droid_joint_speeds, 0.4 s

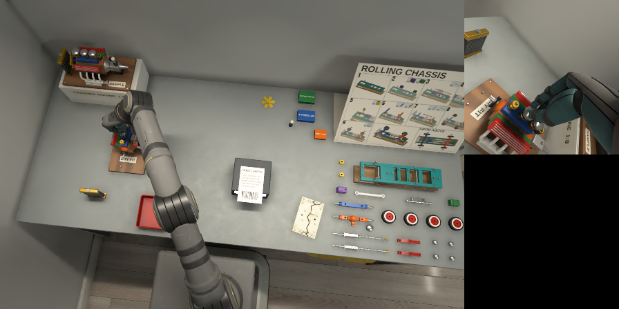R joints -27 51 3 56 35 60 -77, 516 358 141, 1 0 -100, -1 100 0, 2, tips 13 30 105, 18 44 106, 3 47 105. Torso joints 523. Base. Camera 145 -33 1153, 31 3 -95, 11 -99 0

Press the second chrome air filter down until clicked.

[0.02, 0.05, 0.03, 0.02, 0.02, -0.05, -0.05, 1.00, 0.000, 0.012, -0.003, -0.002, -0.006, -0.004, 0.000, -0.006, -0.002, 0.000, 0.000, 0.000, 0.000]
